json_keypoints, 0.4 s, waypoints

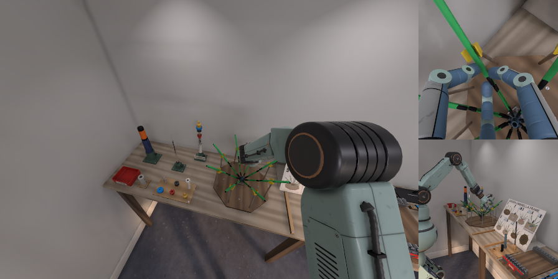R 617 116 132, 62 -20 -76, -78 -25 -57, 19, tips 0 -22 147, 8 4 146, -19 9 147. Base. Camera 54 230 740, 72 18 -67, 24 -97 0
{"arm": {"points": [541.7, 139.5, 222.3, 631.5, 120.6, 142.7, 601.6, 110.8, 120.5], "thumb": [0.0, -21.6, 147.0], "index": [7.7, 4.1, 146.1], "middle": [-19.5, 8.9, 147.0]}, "base": [0.0, 0.0, 0.000]}

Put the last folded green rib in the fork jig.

{"arm": {"points": [541.9, 139.4, 221.9, 631.3, 120.3, 142.0, 602.3, 110.8, 120.6], "index": [7.7, 3.7, 146.2], "middle": [-19.5, 9.4, 147.0]}, "base": [-0.1, -0.2, 0.000]}
